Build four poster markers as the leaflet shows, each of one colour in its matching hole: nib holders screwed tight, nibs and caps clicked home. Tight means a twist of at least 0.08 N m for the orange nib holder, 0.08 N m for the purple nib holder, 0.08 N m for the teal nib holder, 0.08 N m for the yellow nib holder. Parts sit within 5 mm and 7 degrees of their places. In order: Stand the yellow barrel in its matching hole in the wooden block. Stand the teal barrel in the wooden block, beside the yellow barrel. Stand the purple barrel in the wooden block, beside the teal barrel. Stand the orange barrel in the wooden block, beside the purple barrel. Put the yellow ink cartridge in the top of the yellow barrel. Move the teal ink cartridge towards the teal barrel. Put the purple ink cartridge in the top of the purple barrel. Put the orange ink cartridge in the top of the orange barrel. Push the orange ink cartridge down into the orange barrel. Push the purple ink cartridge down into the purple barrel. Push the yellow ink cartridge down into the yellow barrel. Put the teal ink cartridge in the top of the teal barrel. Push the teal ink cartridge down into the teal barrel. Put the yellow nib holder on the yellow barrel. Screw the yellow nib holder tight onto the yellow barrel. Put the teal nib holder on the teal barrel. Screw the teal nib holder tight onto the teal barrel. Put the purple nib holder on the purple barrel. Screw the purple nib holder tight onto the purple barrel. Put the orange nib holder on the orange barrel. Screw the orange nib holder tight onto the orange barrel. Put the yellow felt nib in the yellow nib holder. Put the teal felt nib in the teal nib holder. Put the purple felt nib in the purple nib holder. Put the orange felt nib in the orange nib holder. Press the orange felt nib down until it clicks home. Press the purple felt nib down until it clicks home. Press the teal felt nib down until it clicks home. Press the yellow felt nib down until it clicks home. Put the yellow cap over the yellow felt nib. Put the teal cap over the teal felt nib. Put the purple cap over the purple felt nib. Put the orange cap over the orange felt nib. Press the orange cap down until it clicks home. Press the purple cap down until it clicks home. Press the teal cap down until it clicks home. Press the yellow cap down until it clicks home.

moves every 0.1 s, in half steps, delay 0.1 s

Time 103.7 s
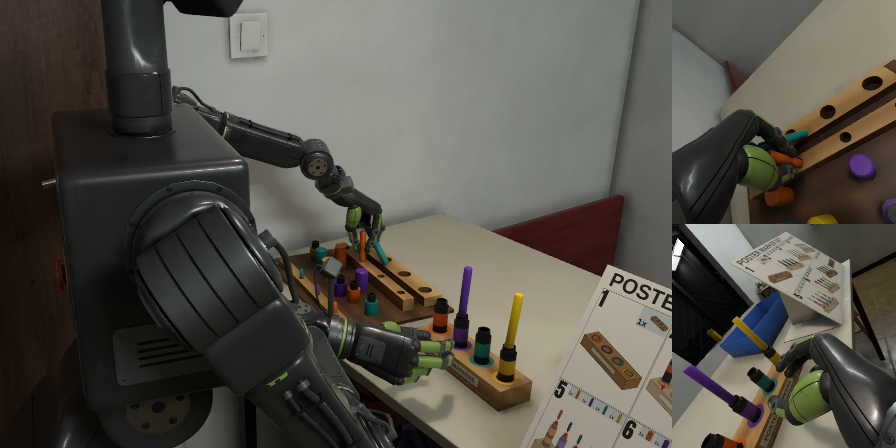C521 R543638488575528560562501422032t515523624i523570626m506571626r490540566l479539560e511629407 L518643592500600499411499453009t515464625i524447626m506432625r490460566l479461560e429568559

Lt501494498i498504498m500503499r500499498l500500498
Li498503498m500503499r500500498
Lt500500499i500496499r500500499
L497488499t500508500i502486500m500499500r500500501l500500501
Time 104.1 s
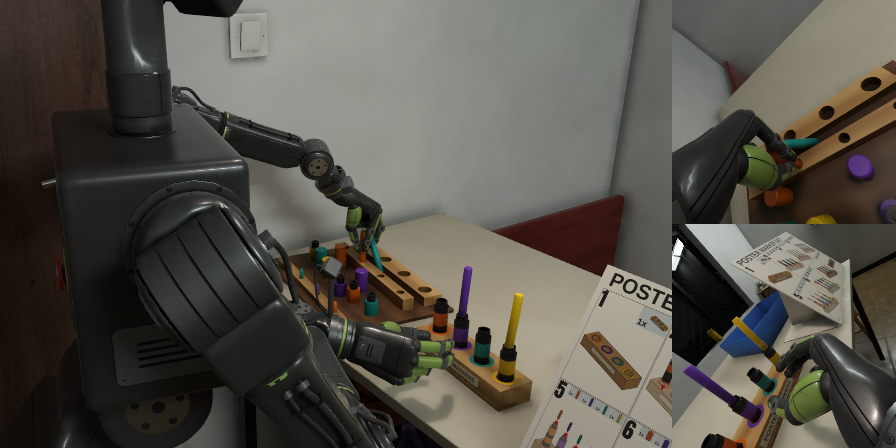C521 R543638488575528560562501422032t515523624i523570626m506571626r490540566l479539560e511629407 L518643592500600499411499453004t515461624i523450625m506435624r490460564l479461558e429568559

L496466498t500511501i502484500m500498501r500500502l500500502
L498446497i502483501
L499440496i501485501
L501448497t500502500i500486501m501507499
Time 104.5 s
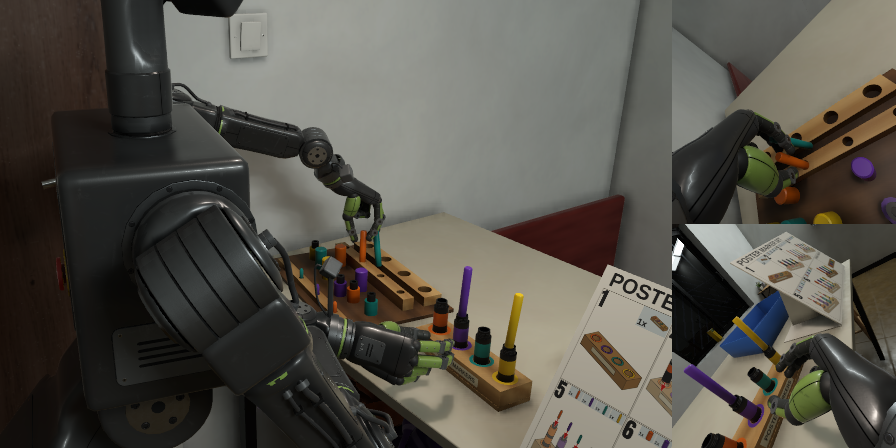C521 R543638488575528560562501422032t515523624i523570626m506571626r490540566l479539560e511629407 L518634592500600500412500453024t515472624i525438624m505427626r490460566l479461560e426566558

L499470496i499488501m501509499
Lm501510498
Li497493501m502510497
Li497496501m502509497
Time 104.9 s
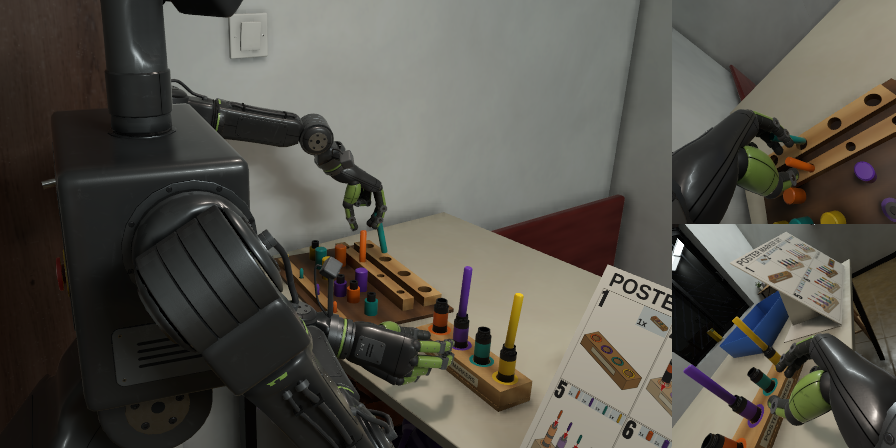C521 R543638488575528560562501422032t515523624i523570626m506571626r490540566l479539560e511629407 L518631592500600499411500453027t515472624i526428625m504433626r490460566l479461560e426566558

Li496499501
Li496501500
Li496503500
Li495505500m502502500
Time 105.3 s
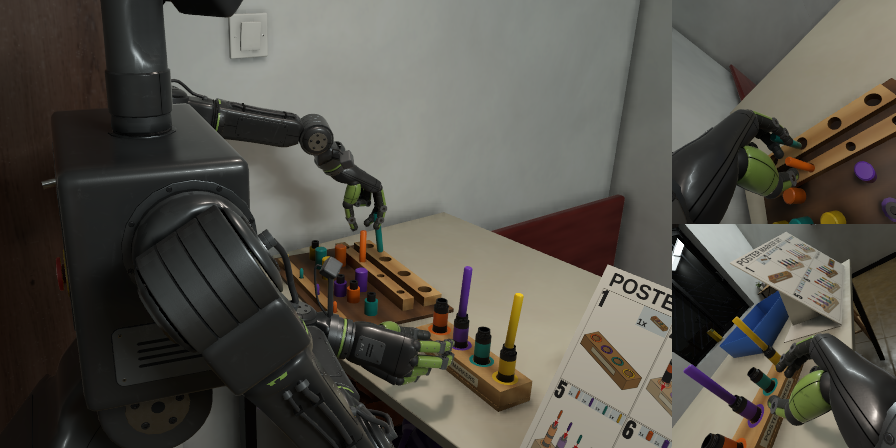C521 R543638488575528560562501422032t515523624i523570626m506571626r490540566l479539560e511629407 L518631592500600499411500453025t515472624i526427626m505437624r490460566l479461560e426566558

L500498500i495506499m503500500
L499498503i495507499
Li495508498m503498500
Li495508499
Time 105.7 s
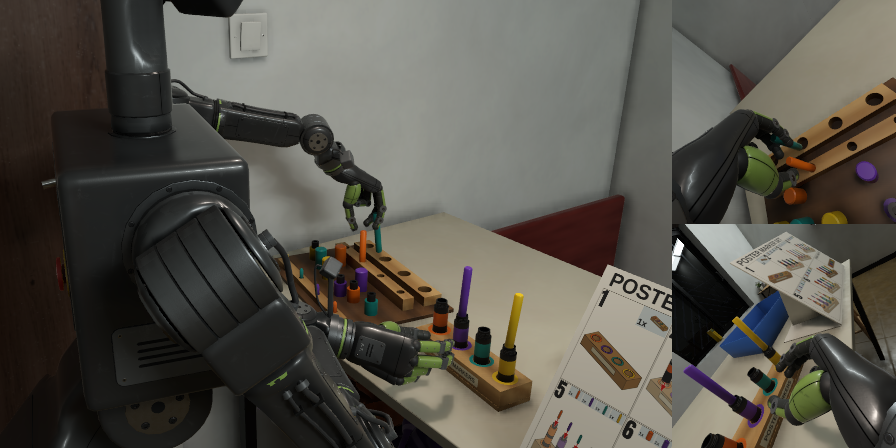C521 R543638488575528560562501422032t515523624i523570626m506571626r490540566l479539560e511629407 L518631593500600499412499453024t515472624i525429626m505438624r490460566l479461560e426566558

L501496497i495509499m504497501
Li495508499
Li495505499m505501500
Li498497500m504506498
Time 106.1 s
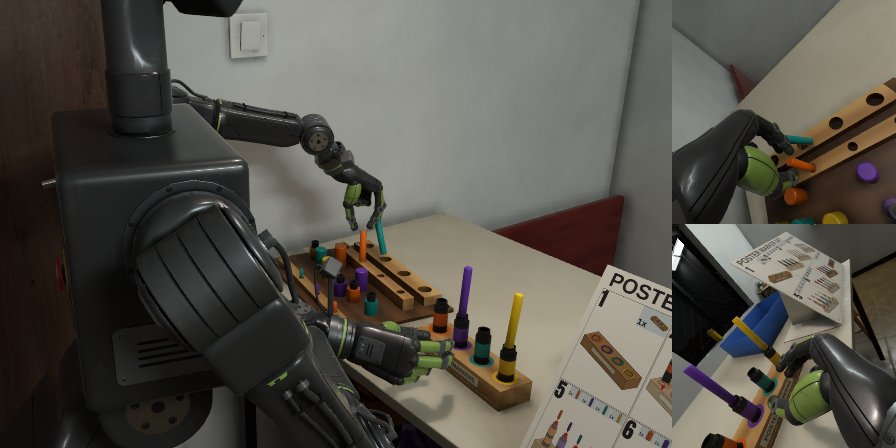C521 R543638488575528560562501422032t515523624i523570626m506571626r490540566l479539560e511629407 L518631593500600499411499453022t515472624i521444623m507427627r490460566l479461560e426566558

L499508498i498492502m502509498
L499526498501500502500i500488502m501511497
L499536498i501486503m500512497
L501534497500500500500i501483503m500514496
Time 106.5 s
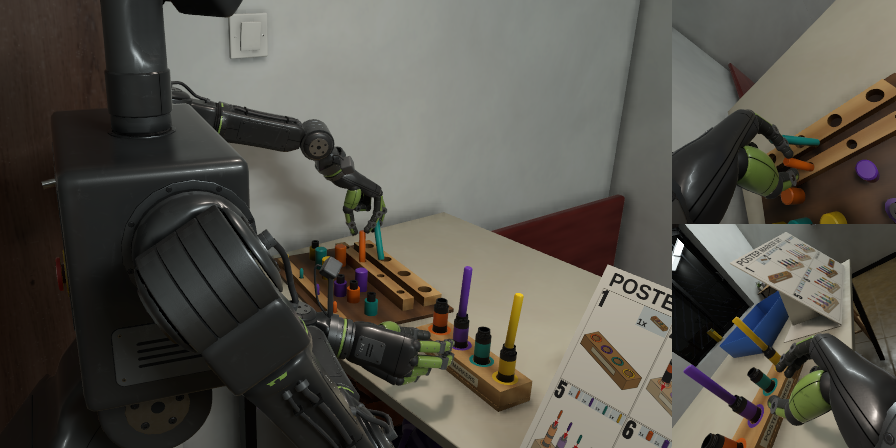C521 R543638488575528560562501422032t515523624i523570626m506571626r490540566l479539560e511629407 L518636593499600500411499454022t515472624i521445622m509426627r490460566l479461560e428567558

L499528496i501481504m499515496e508502502
L498526497t500499500i502483504m499512496e511502502
L499518498t500495500i503494503m498507498e511502502
L501512497i502497502m498505499
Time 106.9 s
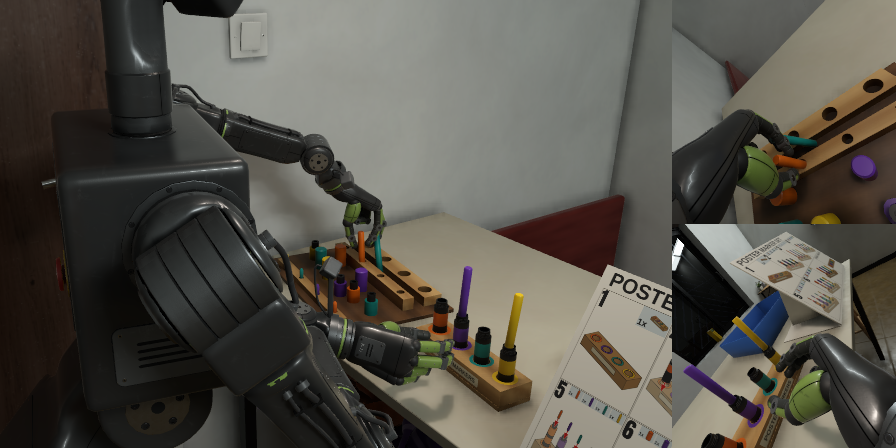C521 R543638488575528560562501422032t515523624i523570626m506571626r490540566l479539560e511629407 L518642593499600499412499453021t515471624i522443624m508427626r490460566l479461560e429567559

L499506496t500495500i501500502m499502499
Lt500496500i500502501
Lt500496500i500499501
L499498498t500497499i500500499m500503499
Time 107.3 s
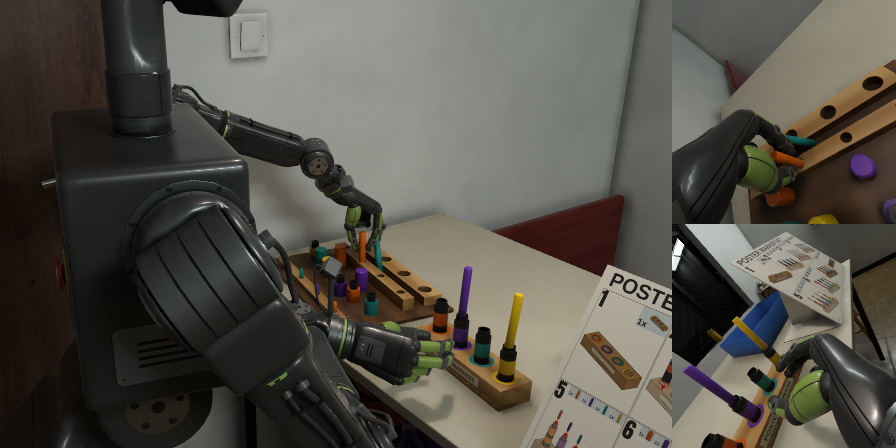C521 R543638488575528560562501422032t515523624i523570626m506571626r490540566l479539560e511629407 L518643593499600499412499453016t515467625i523443626m506429625r490460566l479461560e430567559

Lt501491497i499503498m500506499r500500497l500500498
Lt502486495i499507497m500509498l501500497
Li499506498
Li499505498m500506498r500500497l501499497
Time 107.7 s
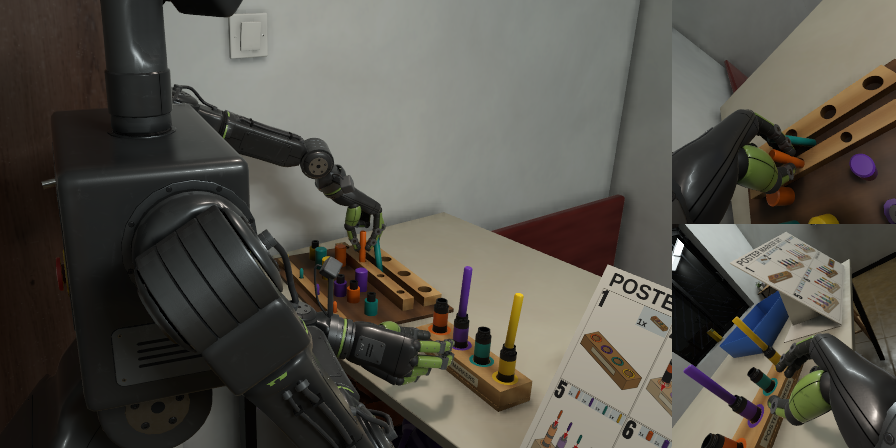C521 R543638488575528560562501422032t515523624i523570626m506571626r490540566l479539560e511629407 L518643593499600499412499453010t513464623i524444625m506432625r491460563l479461557e430567559

Lt503492497i499503499m500503499l500500498
Lt501498499i499501499m500501500r499500500l500500501
L498494497t500502500i500499500m500498500r500500502
L498474497t500503500i500497500m500496500
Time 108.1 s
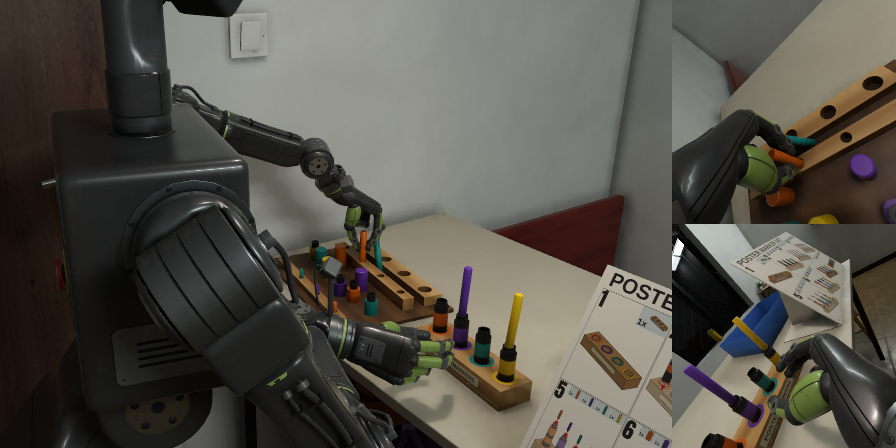C521 R543638488575528560562501422032t515523624i523570626m506571626r490540566l479539560e511629407 L518643593499600499411499453013t513465623i524444624m506431625r490460562l479461557e429567559

L499452498t501503500i500496500
L501440497
L499442496
L499462496
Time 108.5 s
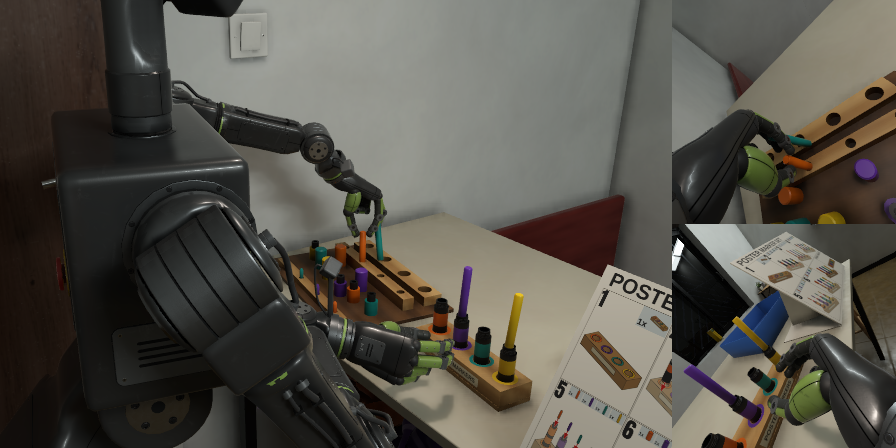C521 R543638488575528560562501422032t515523624i523570626m506571626r490540566l479539560e511629407 L518633593499600500412499453019t514468623i524441624m506427625r491460563l479461557e427565558

Lm501501500
Li500498501
Lm501502500
hold
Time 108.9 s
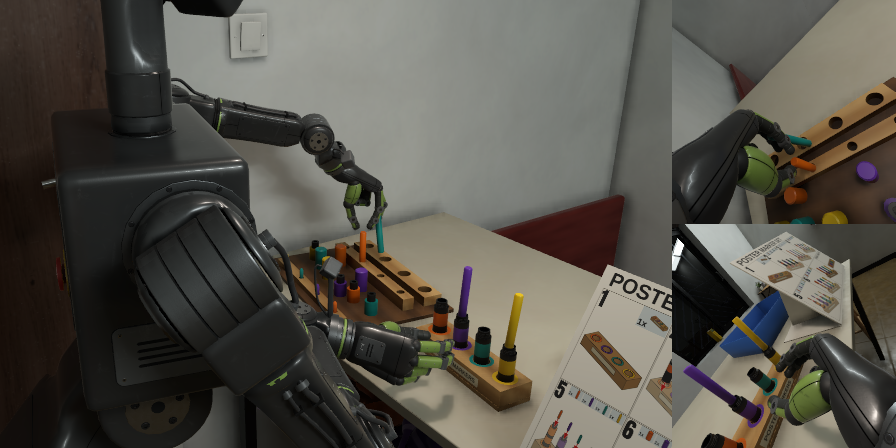C521 R543638488575528560562501422032t515523624i523570626m506571626r490540566l479539560e511629407 L518631593499600499412499453019t514468623i524441625m506426625r491460563l479461557e426565558

hold
hold
Lm500503499
hold
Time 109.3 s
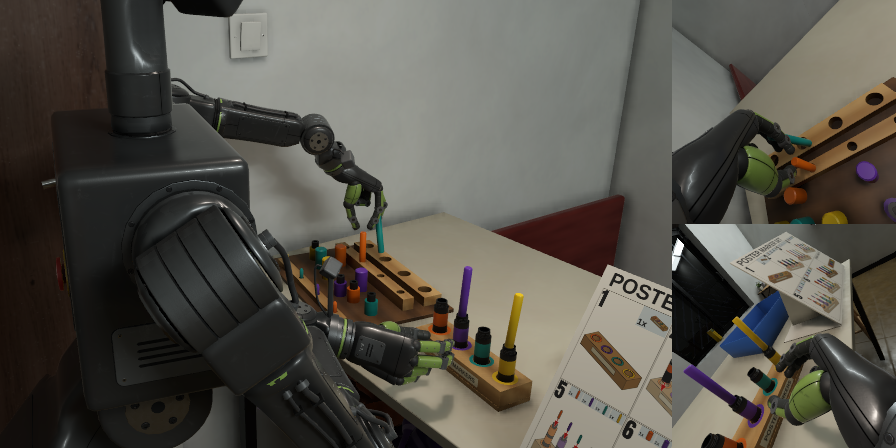C521 R543638488575528560562501422032t515523624i523570626m506571626r490540566l479539560e511629407 L518631593499600499412499453019t514468623i524441625m506427625r491460563l479461557e426565558

Li500498500
Lm501503500
hold
hold
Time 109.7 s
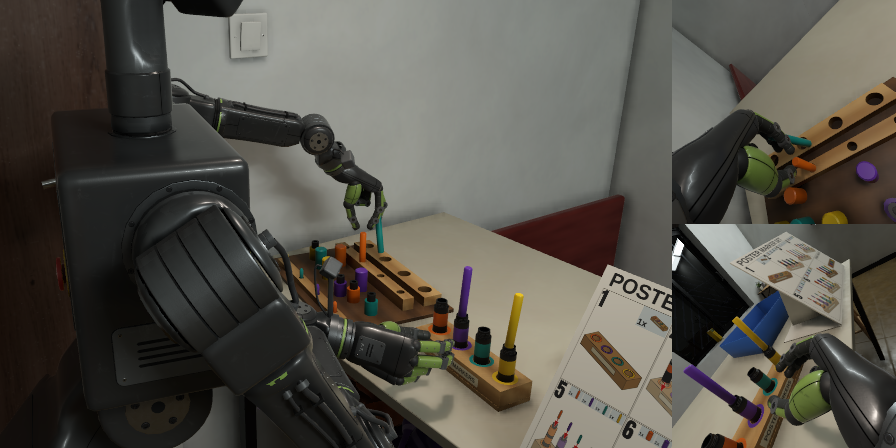C521 R543638488575528560562501422032t515523624i523570626m506571626r490540566l479539560e511629407 L518631593499600499412499453019t514468623i524441624m506427625r491460563l479461557e426565558

Lm500504499
L499506496
L499524496
L499536496i500497501
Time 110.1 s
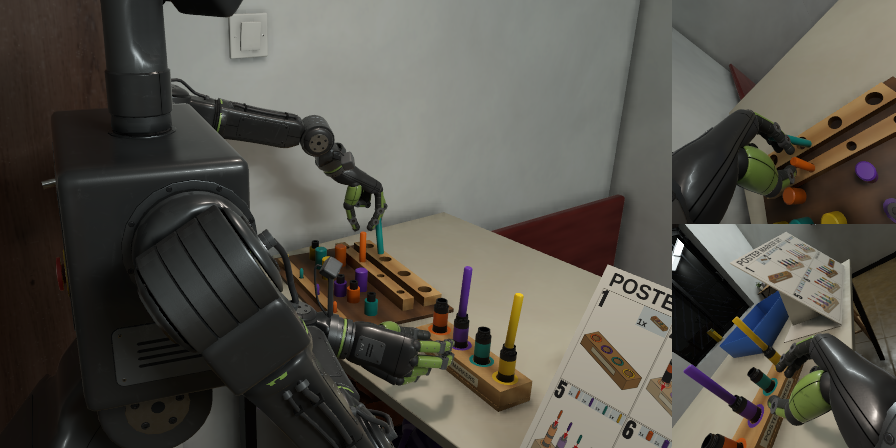C521 R543638488575528560562501422032t515523624i523570626m506571626r490540566l479539560e511629407 L518634592499600499412499453019t514468623i524441624m506428625r491460563l479461557e427566558

L499534498
L499528498
L498528497
L498526497500500500500t501499501i500502501m501500500r499500503l500500502
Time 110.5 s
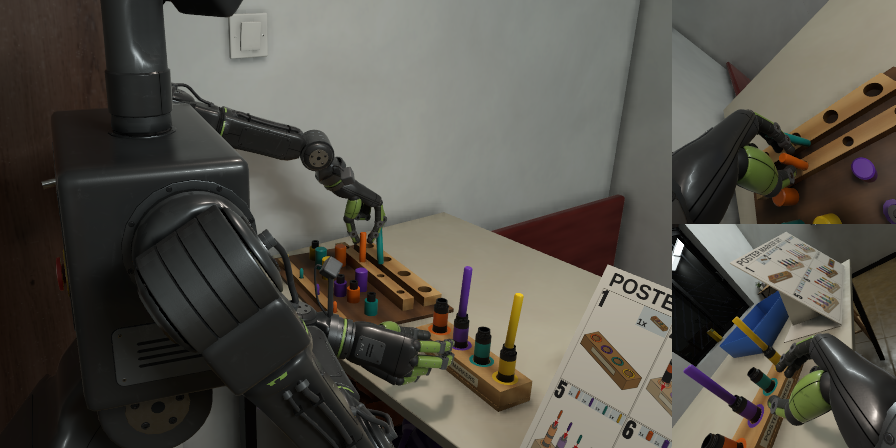C521 R543638488575528560562501422032t515523624i523570626m506571626r490540566l479539560e511629407 L518640593500600500412500453019t514468623i524441625m506428625r491460563l479461557e429567559

L498518497m501499501
L498514494t501498501i500503501m501499501
Lt501496500i500504500m501500500
Lt501498499i500501499m501502499
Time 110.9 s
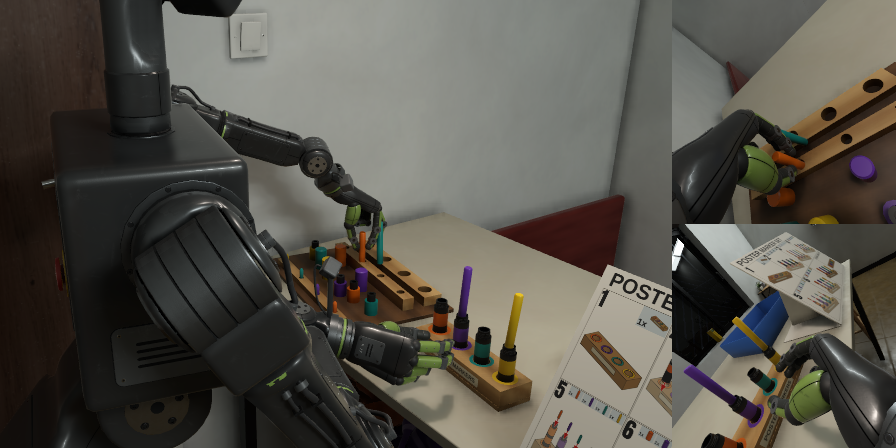C521 R543638488575528560562501422032t515523624i523570626m506571626r490540566l479539560e511629407 L518643593500600500412500453017t514467625i524445626m506424625r490460566l479461559e429568559

Lt501493498i499503499m500505499r500500498l500500499
L498502497t502487495i498505497m500508498r500500497l501500497
Lt502486496i499505498
Li499504498m500507499r500500497
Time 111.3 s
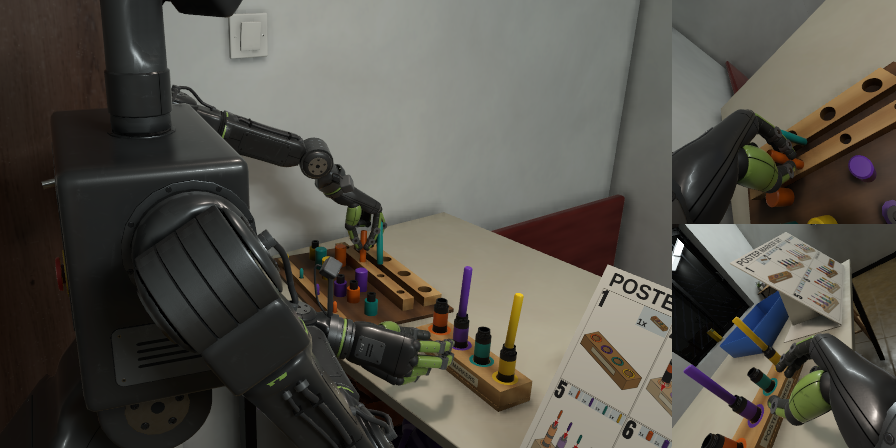C521 R543638488575528560562501422032t515523624i523570626m506571626r490540566l479539560e511629407 L518643592500600500412500453005t516459622i523450623m506429624r490460564l479461557e429568559

Lt500498499i500501500m500502500r500500499
L498504497t500503501i500499501m500497501r500500501l500500501
L496492498499500503500t500505501i500497501m500495501r500500502
L499466498t500505500i500496500
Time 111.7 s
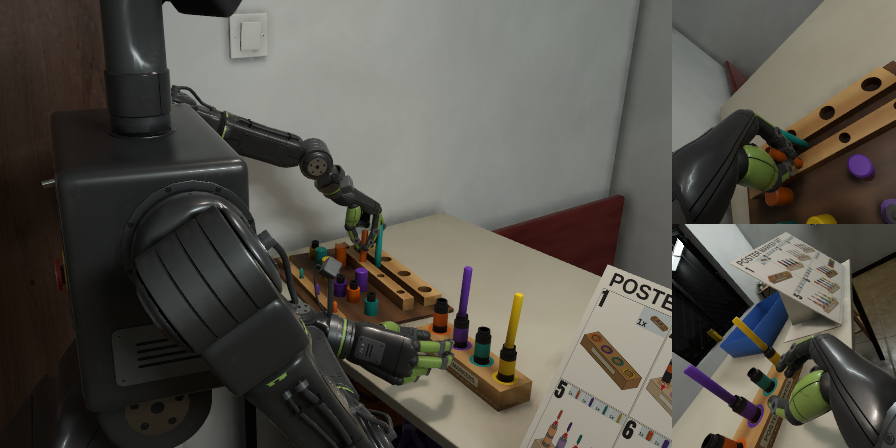C521 R543638488575528560562501422032t515523624i523570626m506571626r490540566l479539560e511629407 L518643592499600499412499453008t516461623i523448624m506428624r490460564l479461557e429568559

L499444498t500504500m501500500l500500501
L498438497t500502500m500505500
L498452497t500504501i500493501m500507500
L499474496t500506501i500490501m500507500r500500501l500500501
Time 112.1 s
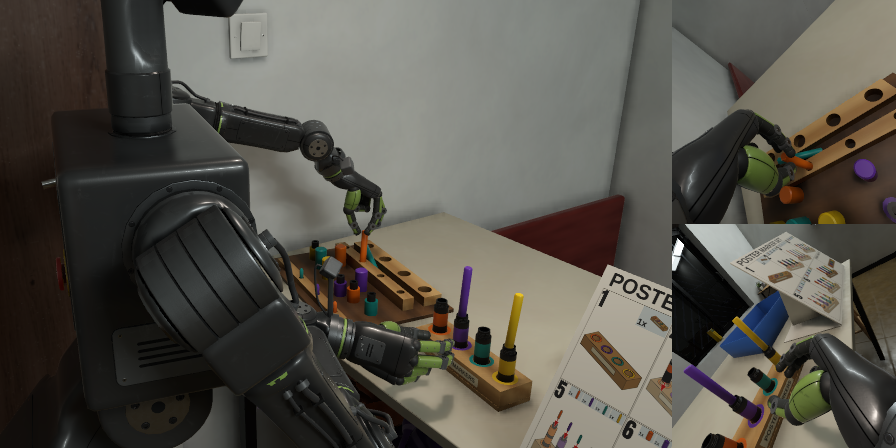C521 R543638488575528560562501422032t515523624i523570626m506571626r490540566l479539560e511629407 L518632592499600499412499453013t515465623i523444624m506430625r490460564l478461558e426566558

Lt500506501i500491501
Lt500505501i500494500m500502500r500500501
hold
hold
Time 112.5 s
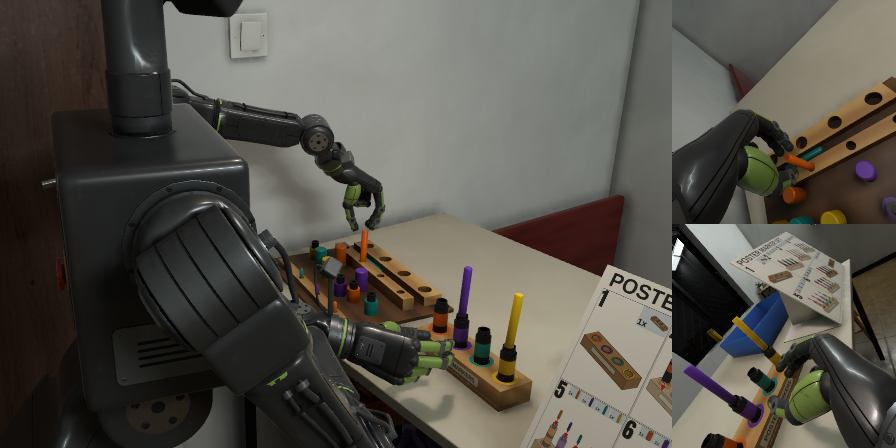C521 R543638488575528560562501422032t515523624i523570626m506571626r490540566l479539560e511629407 L518631592499600499412499453022t515472624i523434625m506434625r490460565l478461559e426565558

L502496499
Lt500501500
L502496499
hold
hold
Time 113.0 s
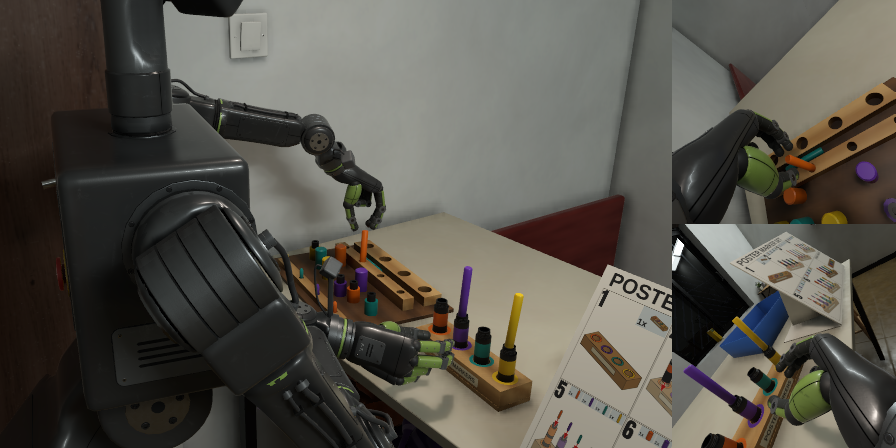C521 R543638488575528560562501422032t515523624i523570626m506571626r490540566l479539560e511629407 L518631593499600499412499453023t515472624i523434625m506434625r490460566l478461559e427566558

hold
L499516496
L499534496502500499500
L499536496
